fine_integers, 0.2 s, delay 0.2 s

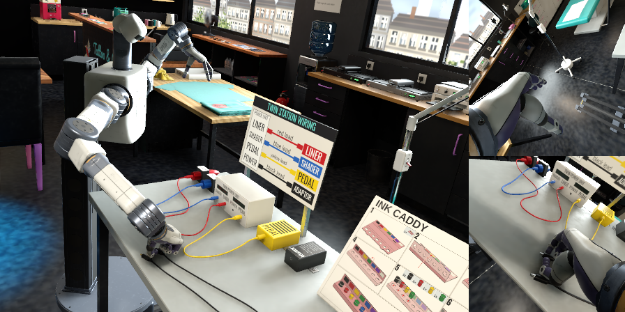R 341 -621 -5, -20 15 -97, 59 81 1, 0, tips 18 34 106, 19 57 108, 6 43 67, -10 40 60, -21 40 54. L 300 360 322, 0 0 -100, -100 0 0, 96, tips 15 12 123, 21 -106 124, 4 -106 125, -13 -107 122, -28 -104 102. Base. Camera 536 -1699 726, -1 94 -35, 99 5 11
34115,-62106,-450,-8985,-27592,-1217,45,1790,3449,10575,1850,5660,10773,640,4329,6682,-971,4029,5993,-2124,3958,5444,29987,35983,32206,22219,-22209,4,9600,1509,1203,12308,2107,-10567,12423,401,-10620,12530,-1251,-10690,12154,-2809,-10440,10220,0,0,0

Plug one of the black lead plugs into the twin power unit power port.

34136,-62139,154,-9468,-27446,-1279,0,1854,3819,10370,1960,5318,10533,638,4328,6429,-970,4168,5666,-2121,4057,5273,29992,35971,32204,22221,-22207,1,9600,1509,1203,12308,2107,-10566,12423,400,-10619,12530,-1251,-10691,12154,-2809,-10440,10220,4,3,2
